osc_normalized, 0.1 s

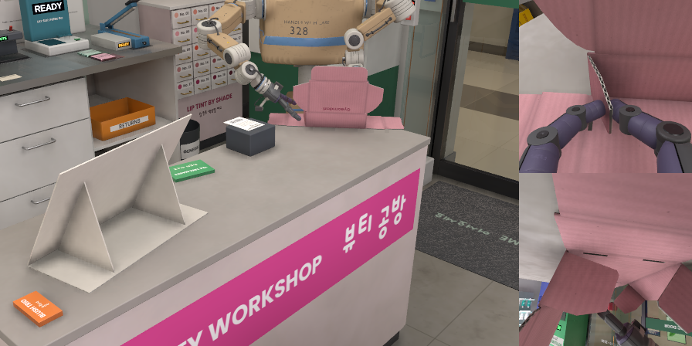R 491 -105 40, 4 79 -61, -100 2 -4, 126, tips 0 -100 128, 0 99 132. L 524 107 50, 78 -4 -62, -4 -100 0, 0, tips 0 9 146, 0 -7 146. Base. Camera 2619 -376 775, -91 6 -41, 6 100 0

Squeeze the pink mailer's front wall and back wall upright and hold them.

[-0.022, 0.006, -0.009, -0.005, 0.000, -0.020, -1.00, 0.000, 0.000, 0.000, 0.000, 0.000, 0.000, 0.000, 0.000, 0.000, 0.000, 0.000, 0.000, 1.00, 0.000, 0.000, 0.000, 0.000, 0.000, 0.000, 0.000, 0.000, 0.000]
